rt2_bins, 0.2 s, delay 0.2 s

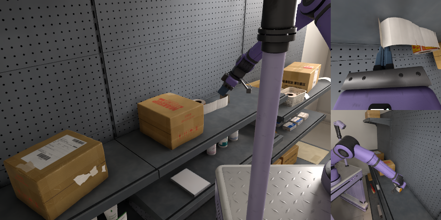R 941 188 62, 14 55 -82, -97 25 0, 0. Camera -276 364 517, 91 9 -41, 7 -100 -6

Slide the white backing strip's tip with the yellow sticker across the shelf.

0 129 128 128 128 128 128 255
